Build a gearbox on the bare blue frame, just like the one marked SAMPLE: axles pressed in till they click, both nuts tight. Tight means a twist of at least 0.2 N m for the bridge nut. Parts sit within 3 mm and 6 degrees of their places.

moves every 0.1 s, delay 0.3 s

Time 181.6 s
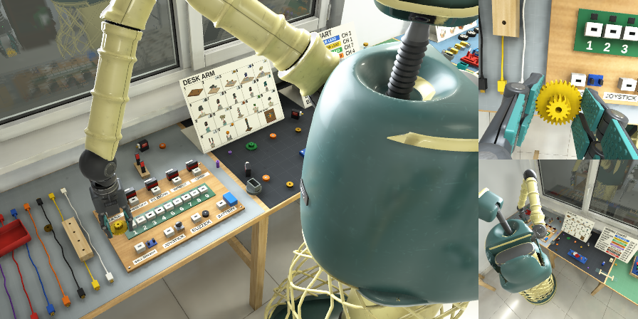C542 R414719431500600501591500540044e456559479

R501500501 B500500444
B500500436
B500500430
B500500426
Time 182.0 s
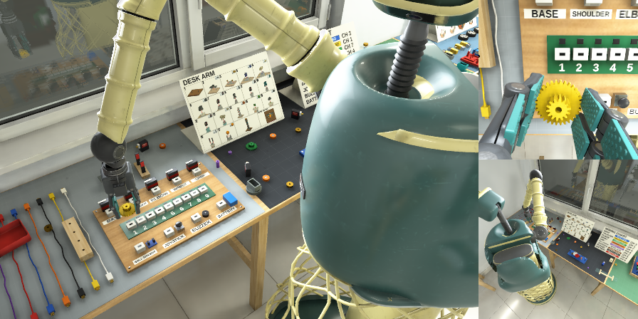C542 R417719452500600500596500529044e467559497

R501499501 B500500424
B500500423
B500500424
R500500499 B500500427
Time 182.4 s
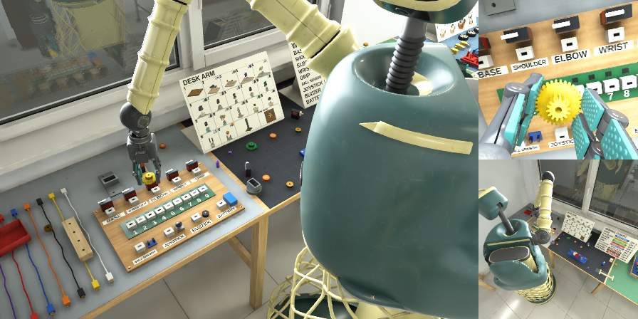C542 R431719487500600500600500508044e489559522

B500500431
B500500436
R499499499 B500500444
B501500453
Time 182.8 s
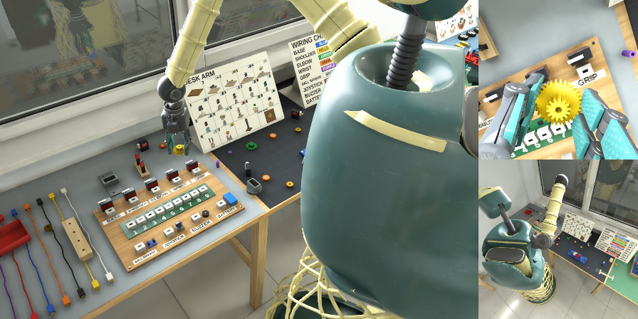C542 R452719521500600500599500485044e516559540

B501500463
R499500499 B500500474
R499500498 B500500485
B499500493
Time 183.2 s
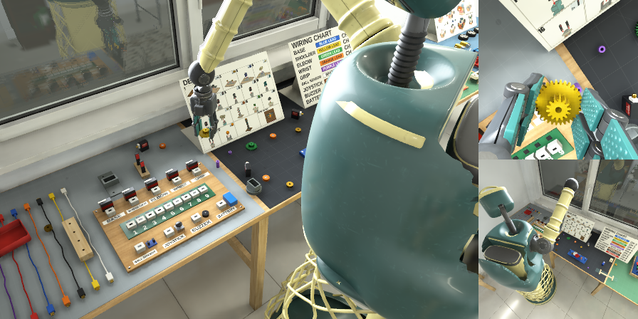C542 R471719541500600500595500469044e536559549

R498500499 B496500490
B491500478
R502499500 B486501463
R504498500 B482501451
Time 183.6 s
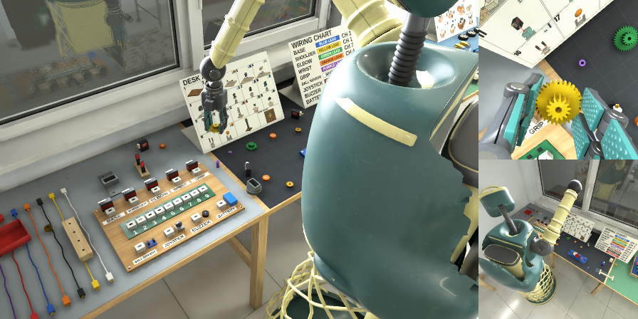C542 R478719546500600501593500464044e542559550

B479501443
R500499500 B476502436
R500500500 B474502430
B473502429
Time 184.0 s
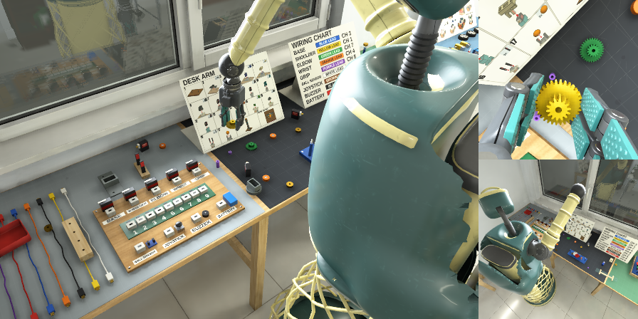C542 R505719555500600500587500451044e568559550

R501499499 B474502430
B475502433
B477502440
B480501449
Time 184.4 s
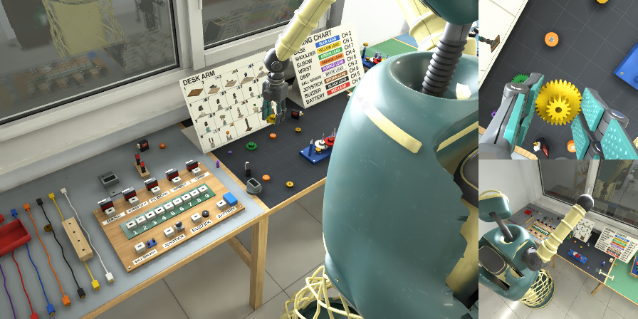C542 R547719561500600500575500434044e608559543

B485501460
R497500500 B490501471
B494501484
R497501500
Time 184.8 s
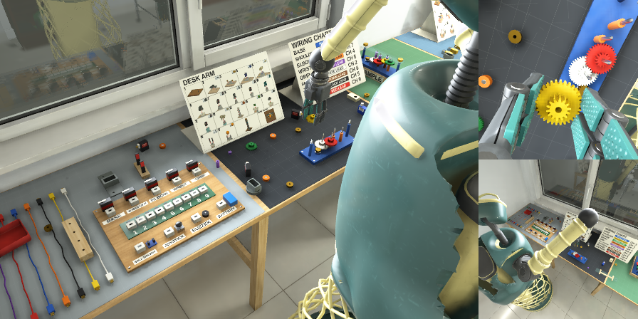C542 R575719559500600500564500423044e635559532

hold
hold
hold
R501499500
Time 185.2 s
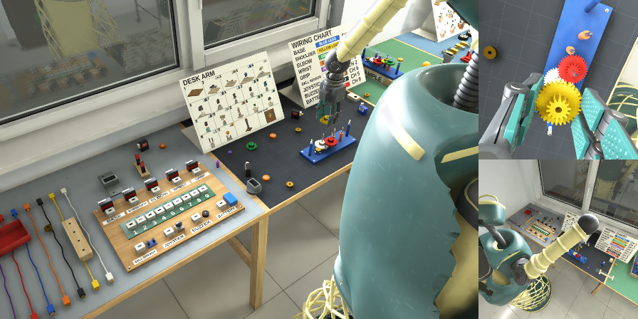C542 R582719558500600500561500421044e638559529

hold
hold
R501500501 B500500500
R509500505500499500500
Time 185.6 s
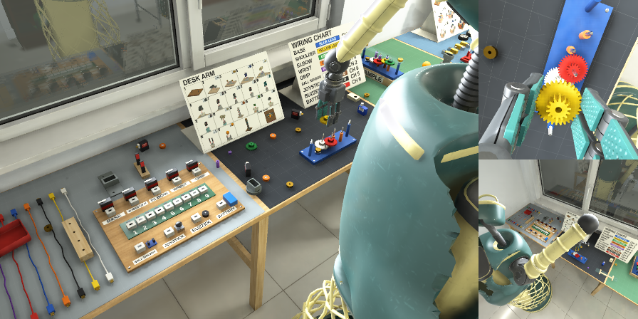C542 R582719558500600500561500421044e638559529

R518500510500498500500
R524505514500497500500
R525512514500496500500
R517521510500497500500
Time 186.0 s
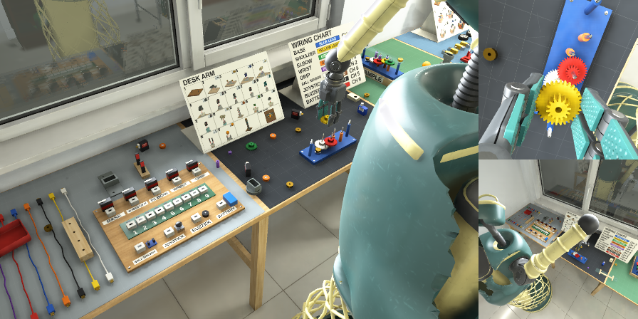C542 R586719561500600500562500422044e642560530

R508526504500497500500
R502523501
R500514500
R500506500
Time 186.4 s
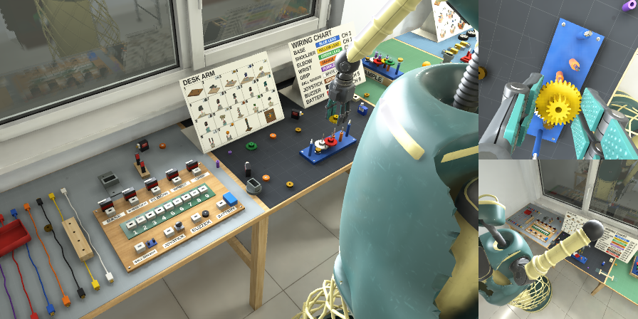C542 R593726565500600500566500425044e647566534

hold
R500500499
hold
R500500499500500500508
